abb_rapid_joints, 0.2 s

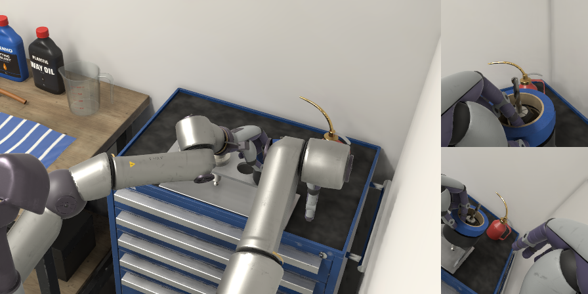R joints -10 -2 77 -24 62 5, 453 -374 1256, 15 1 -99, 99 0 15, 106, tips 16 -12 136, 28 115 137, 5 115 138, -18 116 134. L joints -46 49 62 -43 32 72, 617 -224 1136, 15 -50 -85, -98 4 -20, 0, tips 17 -38 136, 24 -65 138, 6 -32 79, -11 -28 71. Camera -425 -456 2064, 73 25 -64, 36 -93 6
T_ROB_R: MoveAbsJ [-10.1,-2.0,76.7,-23.7,62.3,4.5], vmax, fine, tool0;
T_ROB_R: g_MoveTo 105.6;
T_ROB_R: Set_thumb [16.3,-12.3,135.6];
T_ROB_R: Set_index [28.4,115.1,137.2];
T_ROB_R: Set_middle [5.5,115.2,138.1];
T_ROB_R: Set_ring [-17.6,115.7,134.1];
T_ROB_L: MoveAbsJ [-45.7,49.5,61.9,-43.2,32.4,71.8], vmax, fine, tool0;
T_ROB_L: g_MoveTo 0.0;
T_ROB_L: Set_thumb [17.4,-38.2,136.2];
T_ROB_L: Set_index [23.7,-65.1,137.5];
T_ROB_L: Set_middle [5.5,-32.3,78.8];
T_ROB_L: Set_ring [-11.0,-27.9,70.5];

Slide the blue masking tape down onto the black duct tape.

T_ROB_R: Set_thumb [16.3,-12.1,136.2];
T_ROB_R: Set_index [28.8,115.4,137.6];
T_ROB_R: Set_middle [5.5,115.4,138.0];
T_ROB_R: Set_ring [-17.2,115.8,134.3];
T_ROB_L: MoveAbsJ [-45.5,49.5,62.8,-44.2,31.6,72.8], vmax, fine, tool0;
T_ROB_L: g_MoveTo 0.4;
T_ROB_L: Set_thumb [21.4,-56.3,130.1];
T_ROB_L: Set_index [22.7,-47.3,130.4];
T_ROB_L: Set_middle [5.5,-32.3,78.5];
T_ROB_L: Set_ring [-10.9,-27.9,70.3];
